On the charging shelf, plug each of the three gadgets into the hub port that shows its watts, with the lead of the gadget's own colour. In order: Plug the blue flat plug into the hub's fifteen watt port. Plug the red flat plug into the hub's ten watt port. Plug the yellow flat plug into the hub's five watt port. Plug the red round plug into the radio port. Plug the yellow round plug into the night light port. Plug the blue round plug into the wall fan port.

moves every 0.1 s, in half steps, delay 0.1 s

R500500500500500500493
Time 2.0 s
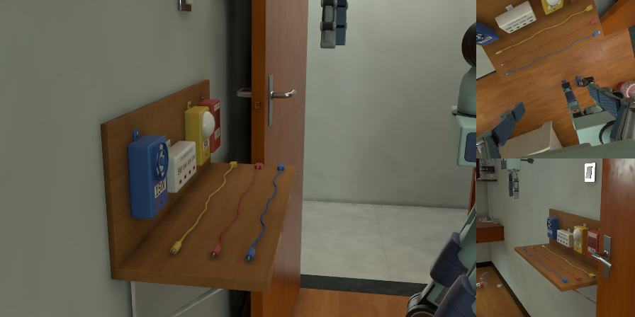C515 R544513499500600500530500595138e627423521

R497508510502506502500
R494518529504514502481
R488530549506522504500
R483540565508530505480
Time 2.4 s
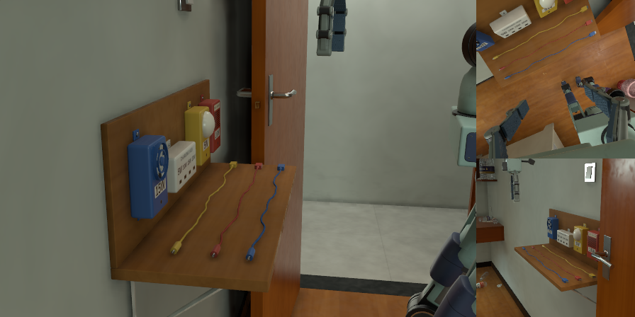C515 R542517505499600503539498592118e626423521

R482546574511536507500
R482546574511538507480
R483546571511536507500
R483546571513536507481
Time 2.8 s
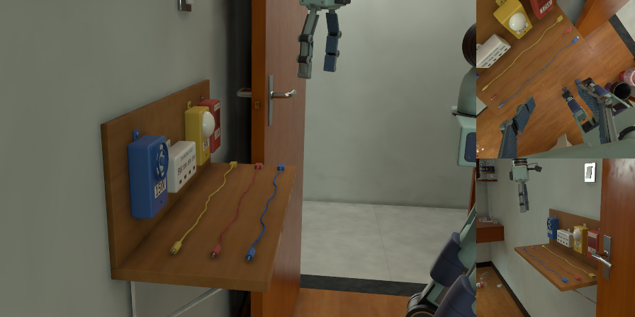C515 R538527521496599511563494577092e622423522

R483544569513536507500
R483544571513538507481
R481544572511538507500
R481544570511536507480
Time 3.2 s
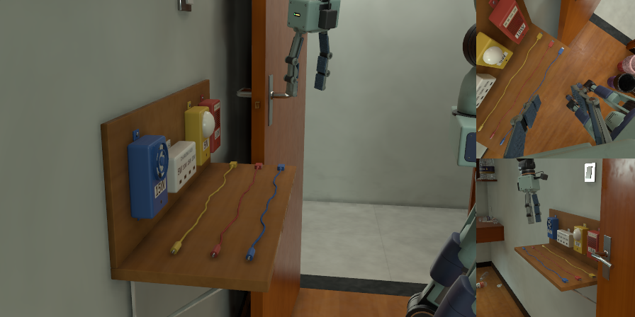C515 R534537536496598521582492556068e614425522

R483544571513536507500
R483544571513536507481
R481546572511536509500
R481548572511536509484
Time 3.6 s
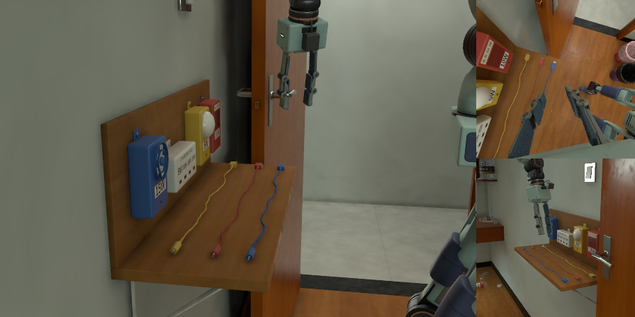C515 R530547552498596529595493531043e603428523

R483554569513536507500
R485564567513536507493
R487578561511534507500
R490590553511532507500
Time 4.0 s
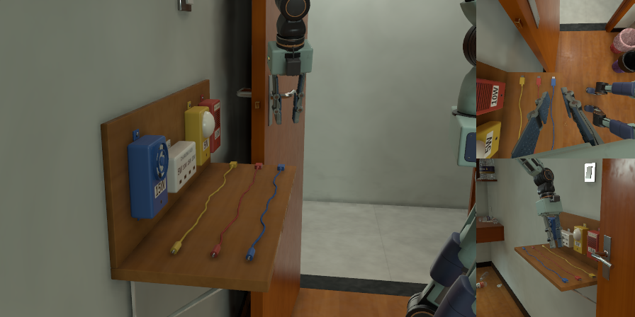C515 R527561566502593537600496504030e587435524

R493600543510530505500
R494600531508524505500
R497580518506516506500
R499554508
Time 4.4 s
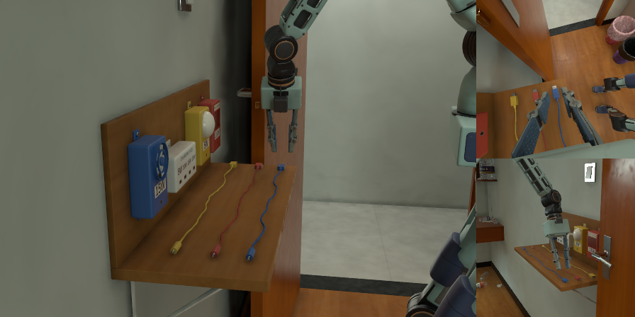C515 R526581574507591542599499485030e570448522

R500528500
R500514498
R500506498
hold
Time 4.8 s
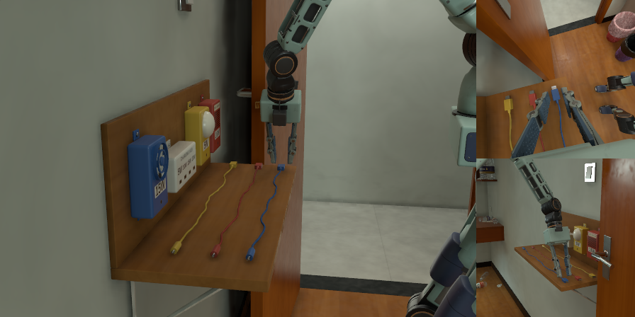C515 R526586574506591542599500485030e568451521

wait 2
R500502498
R498506496500502500500
R496508494
R496508494500502498500
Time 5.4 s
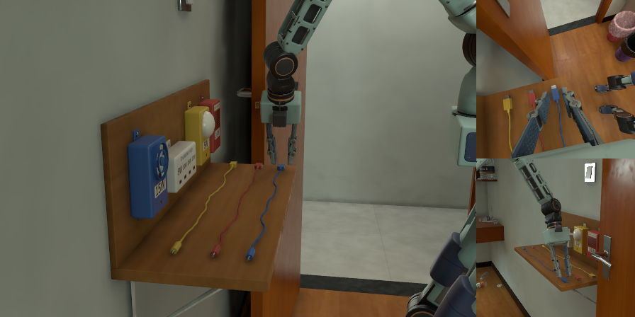C515 R526586573506591542599500484030e567451520

R498510498
R500512500
R500512500
R500510500
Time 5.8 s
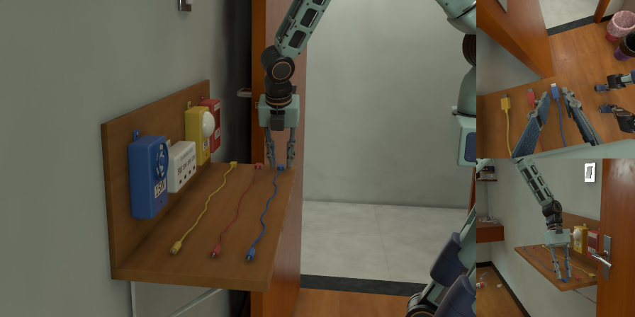C515 R525589573508591542599499483030e565453520

R500510500
R500510500
R500500500
hold
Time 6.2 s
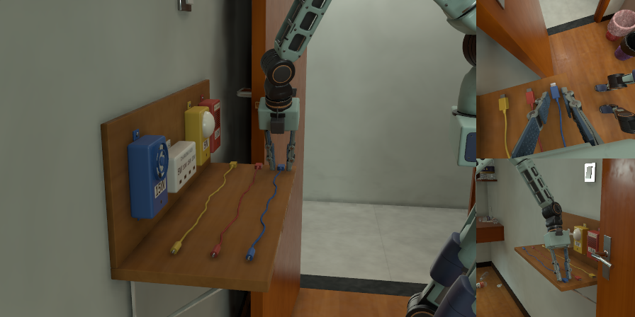C515 R525590573507590542599500483030e565454520

hold
hold
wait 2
R500500500500500500469
hold
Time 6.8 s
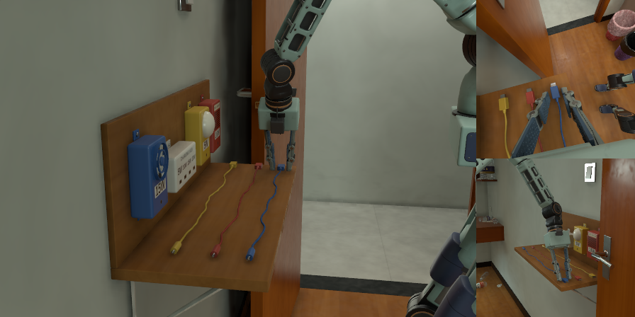C515 R525590573507591542599500483030e565454520

hold
hold
hold
hold
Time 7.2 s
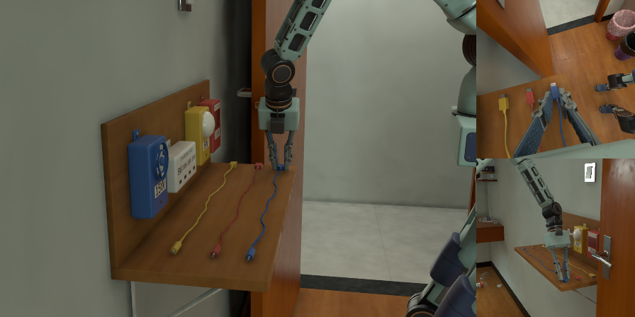C515 R525590573507591542599500483017e565454520

hold
hold
R500482500
R500460498500498500500
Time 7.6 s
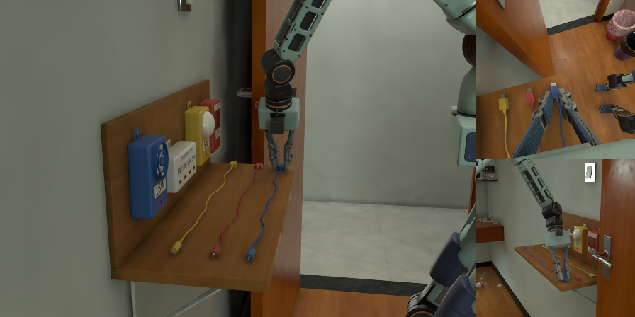C515 R525589573507591542599500483017e565453520

R497432492498490500500
R491414485500480500500
R488402479500472500500
R486402473500468500500
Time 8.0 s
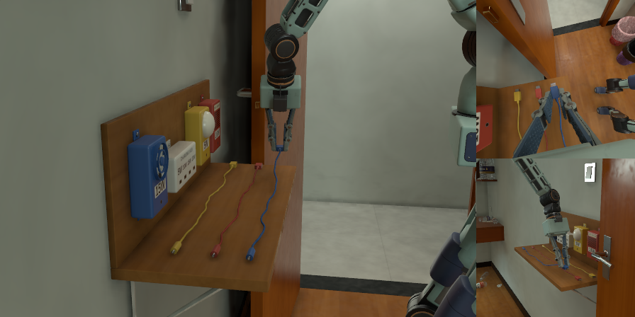C515 R524574570502591542600500494017e574445520

R484404469500466500500
R481412463502466500500
R476428454502464500500
R476446446500464498500
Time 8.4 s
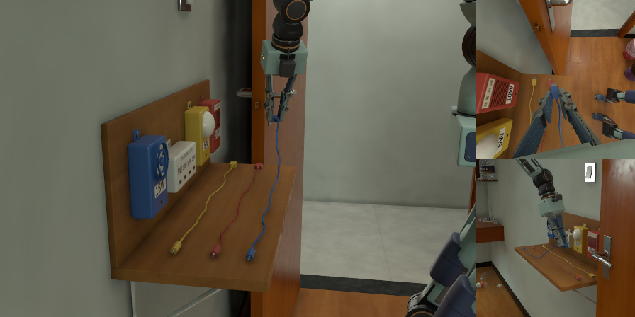C515 R520552561489590541597501523017e593432520

R473464438500464498500
R473478434500464500500
R472492426500462502500
R470500420500462500500
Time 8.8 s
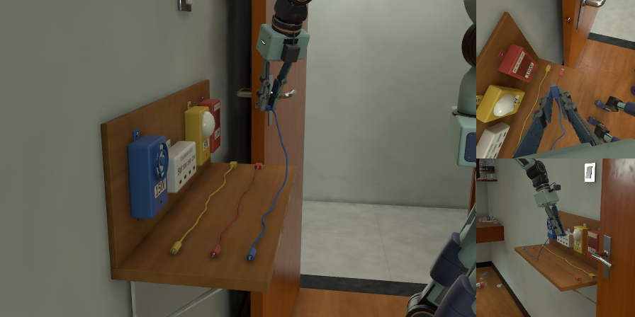C515 R514546547479590537587500549017e599429519

R468508418500464500500
R468512416498464500500
R468516416498462502500
R468518418500462502500
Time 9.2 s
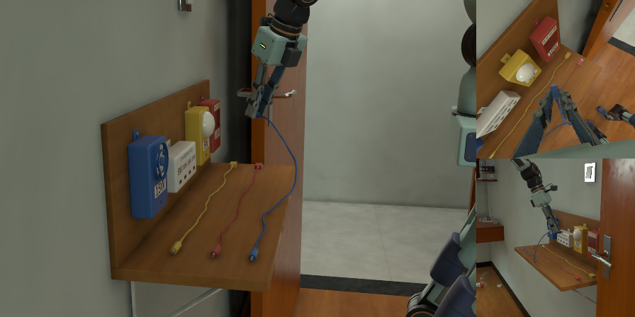C515 R507549529469590530570501571017e597430516

R468524422500464500500
R466530428500464500500
R465536432500462502500
R463542441498462502500
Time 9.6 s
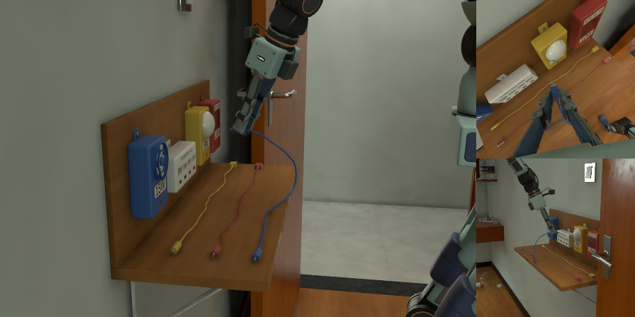C515 R500555513462590521548500588017e591434512

R462552449498462500500
R460560455500464500500
R457556463500468502500
R456548473500474502500
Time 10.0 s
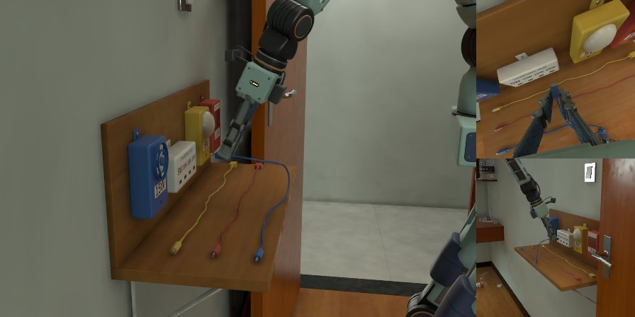C515 R491567502458590510523500597017e581440511

R463532487
R472516500500496500500
R484504503
R492502503
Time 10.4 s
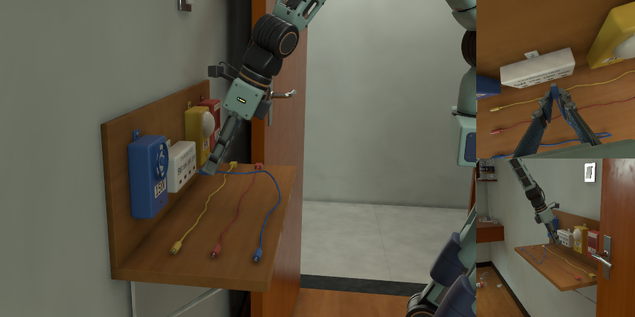C515 R485571501457590507517500599017e575445512

hold
hold
hold
hold
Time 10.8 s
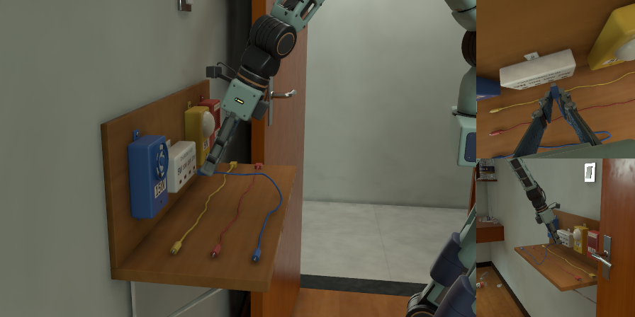C515 R485572501457590507517500599017e574445512

hold
hold
hold
hold
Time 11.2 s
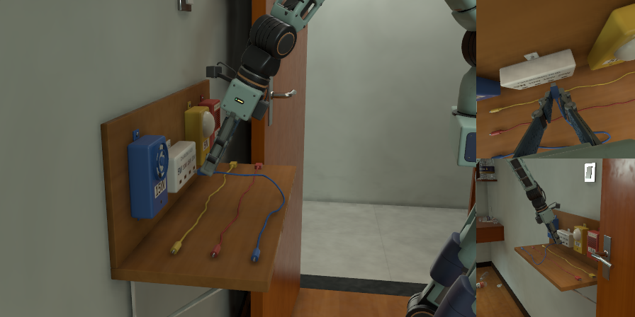C515 R485572501457590507517500599017e574445512

hold
hold
hold
R498502498
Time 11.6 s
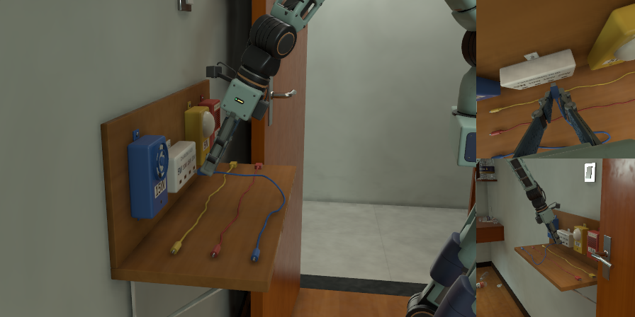C515 R485572501457590507517500599017e574445512

R496504496
R494504496
R492502499
R490500501
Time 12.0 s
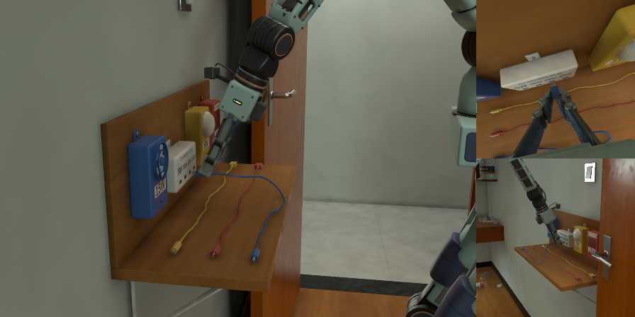C515 R484572500457590507517500599017e573446512

R490500503
R490500503e491504517
R488500503e491506517
R484500503498498500500e493506509
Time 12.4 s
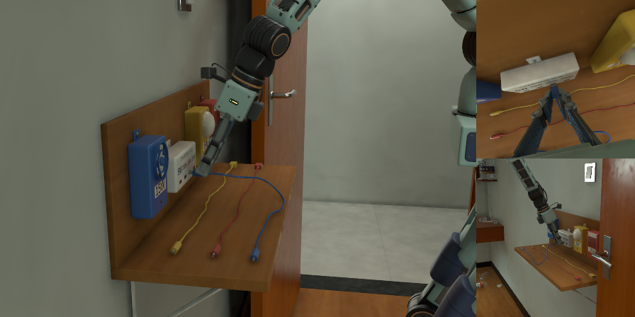C515 R482572501457590507517500599017e572447514

R482500503e494506504
R478500504500500502500e492506503
R476500504
R472500504
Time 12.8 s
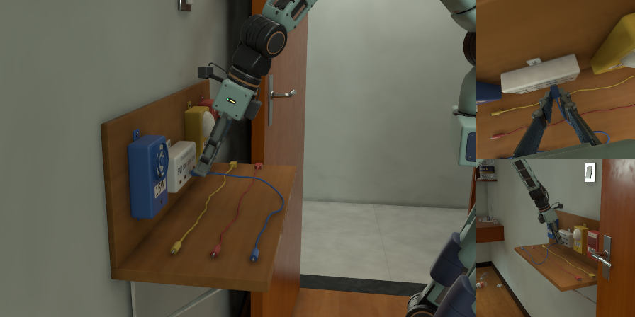C515 R481572501459591507516500599017e571448516

R472500506
R472498506
R468498506
R496504500500500500500
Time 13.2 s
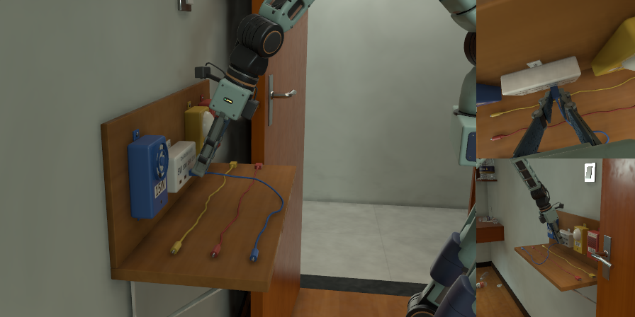C515 R480572501459591507516500599017e570449517

R496502500500500504500
hold
hold
hold
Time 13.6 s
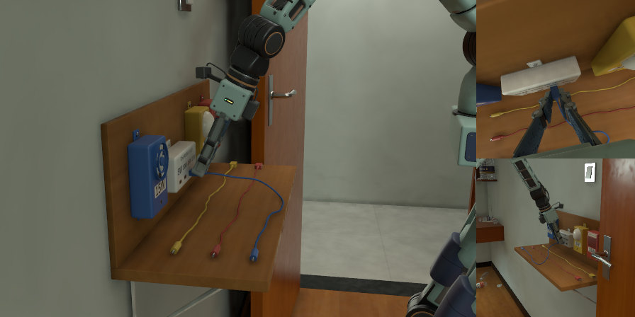C515 R480572501458591507516500599017e570448515

hold
R498500502500500504500
R502500500
hold
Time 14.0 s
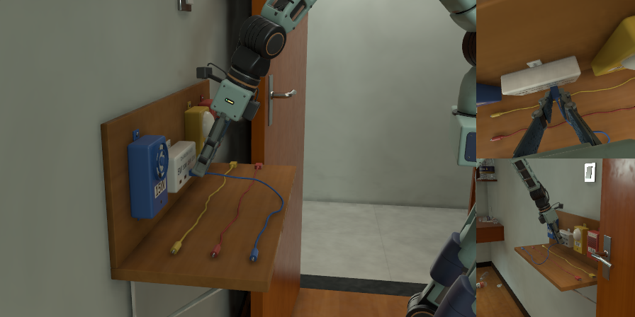C515 R480572501457590507516500599017e571447514

hold
hold
R502500500500500500510
R502500500500500500506
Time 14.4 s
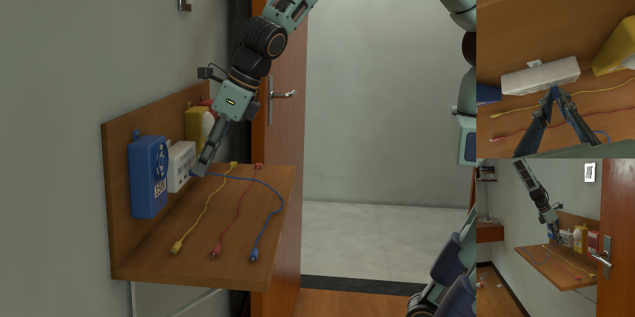C515 R480572501457590507516500599017e571447514

hold
hold
R502490500
R508474499
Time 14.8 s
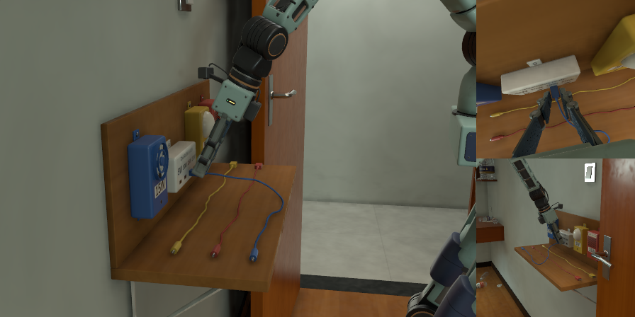C515 R481572501457590507516500599023e572447514

R523460506500506500500
R540454521500518500500
R547458537500528498503
R550468548498534498500
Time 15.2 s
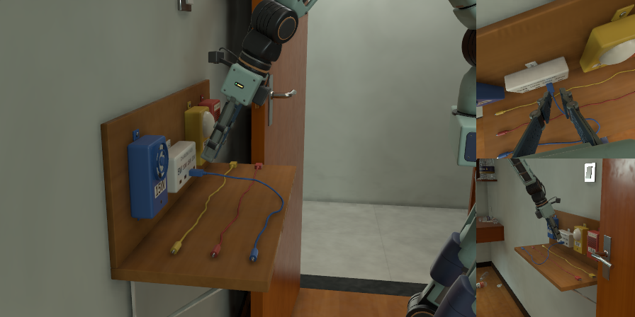C515 R488562505458590512528500596025e580440514

R546482557500538498500
R541488561500538500500
R533494566500538500500
R527498570500538498500
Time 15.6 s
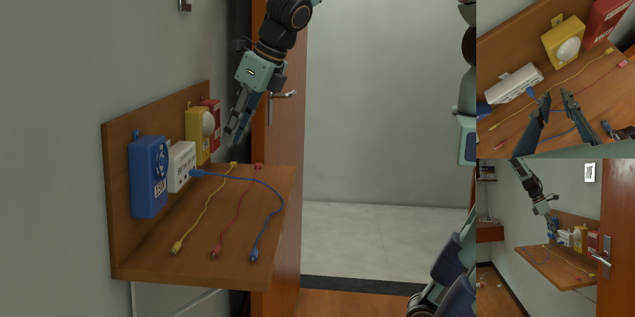C515 R497559518463590522553501585026e587436513

R524502572500540498503
R520504575502540498503
R518506575502538500500
R518506575500538500500
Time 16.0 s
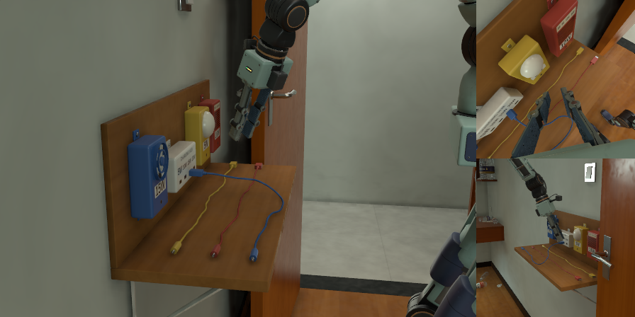C515 R501560534471590532575501566029e586436514

R520506575500538500500
R518504573500538500500
R518506573500538498500e481510519
R518508575500538498500
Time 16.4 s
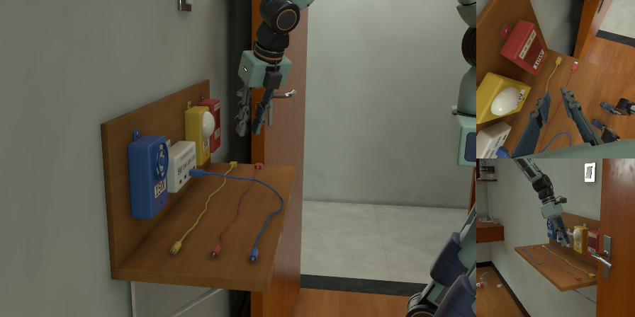C515 R505561551482591538591501541029e583438517

R518516573500538500500
R517524569502538500500
R515538567502538500503
R513552563500538500500
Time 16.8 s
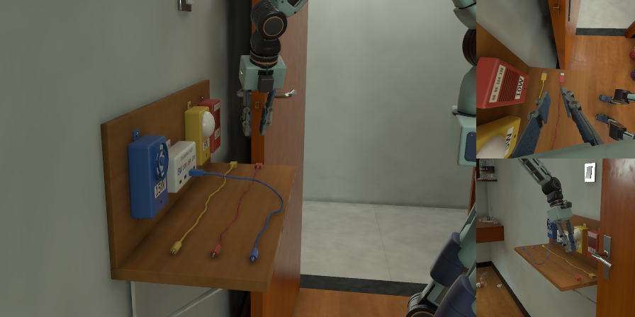C515 R509567566494591542599500513031e575443520

R510564555500536500500
R510574549500532500500
R507568536500524500500
R503548518
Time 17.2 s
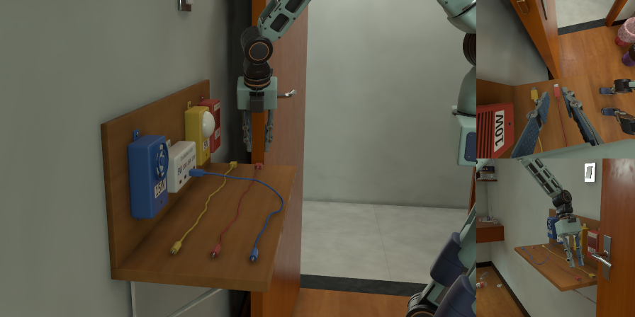C515 R511581577505591542599499489032e564454524

R500528502
R500514498
R500506498
hold
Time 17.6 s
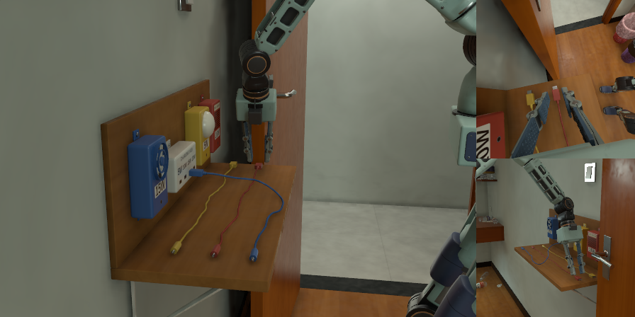C515 R511585577505591542599500489032e562457524

hold
R500500500
hold
R500504498500502500500
R500508496500506500500
R498514496502506500500
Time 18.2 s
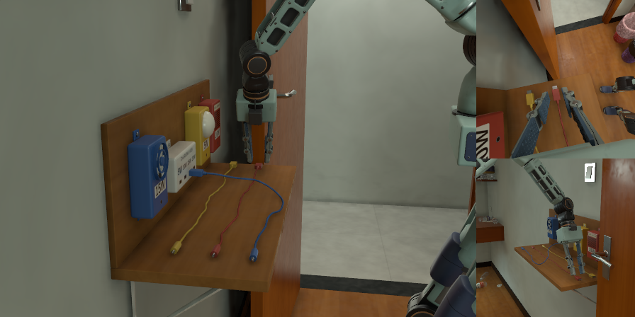C515 R511586577505591542599500488032e562457524

R498520498
R500520500
R500512502
hold
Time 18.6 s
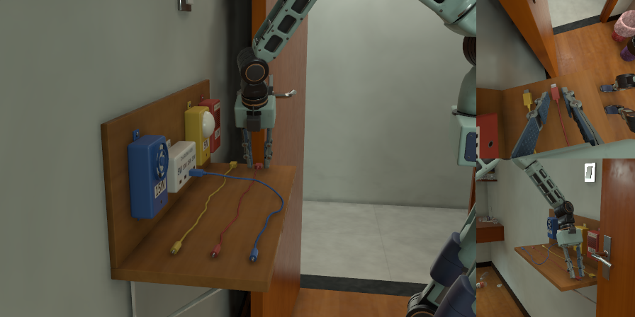C515 R511590576506590542599500486032e559460523

R500502500
R500502500498500500468
hold
hold
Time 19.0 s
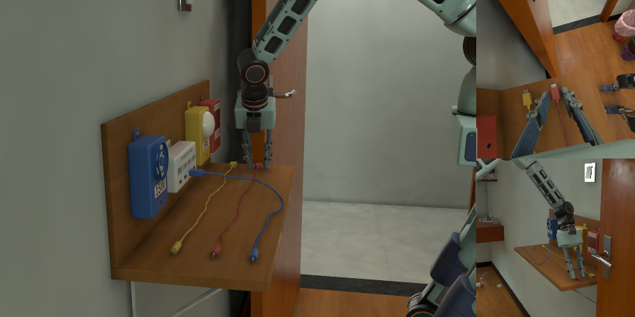C515 R511590576506591542599500486030e559460523

hold
hold
hold
hold
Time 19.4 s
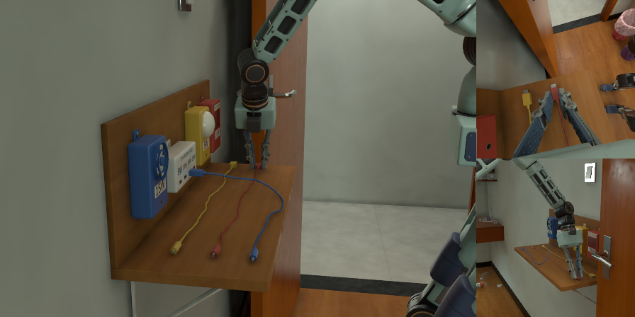C515 R511590576506591542599500486017e559460523

hold
R500482500
R502460498
R503432490500492500500
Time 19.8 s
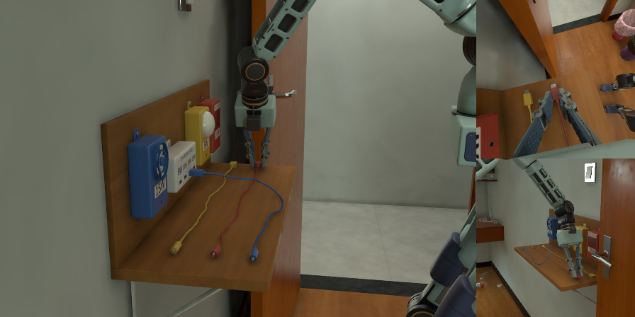C515 R511586576506591542599500486017e561458523

R505412482502482500500e556436498
R508400473502474500500e570428497
R508400469500470500500
R505404463500468498500
